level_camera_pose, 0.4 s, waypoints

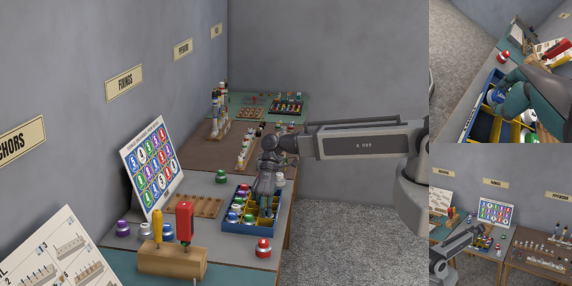R 177 788 1370, 0 100 -2, -34 -2 -94, 28, tips 15 25 122, 24 67 123, 6 69 122, -8 29 65, -17 31 56. Base. Camera 1639, 0 36 93, 100 1 0
R544697593500600498466498406028t500500500i500500500m500500500r500500500l500500500 B500500500

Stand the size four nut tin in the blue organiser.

R544693592500600498466498406033t500497500i500503500m500503500r500500499l501500500
